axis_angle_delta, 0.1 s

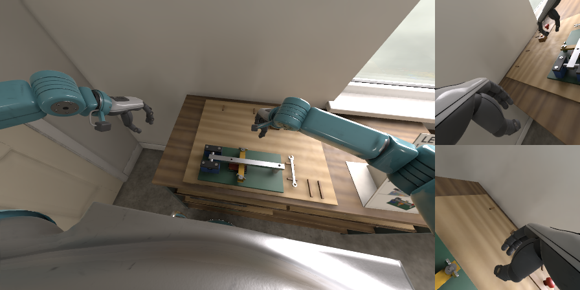R 522 -97 119, -1 0 -100, 98 19 -1, 32, tips 15 21 124, 24 68 126, 6 68 125. L 411 320 199, 0 0 -100, -94 34 0, 33, tips 15 -23 124, 23 -70 126, 7 -71 126. Base. Camera 130 12 588, 53 9 -84, 17 -99 0

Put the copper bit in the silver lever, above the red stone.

right position: 3.9 -3.3 0.1; rotation: 0.05 -0.31 0.95 1.6; gripper: 2.2; thumb: 0.0 0.3 0.0; index: 0.0 -0.1 0.0; middle: 0.0 -0.1 0.0
left position: 0.0 0.0 0.0; gripper: 3.3; thumb: 0.0 0.0 0.0; index: 0.0 0.0 0.0; middle: 0.0 0.0 0.0
base: 0.0 0.0 0.0
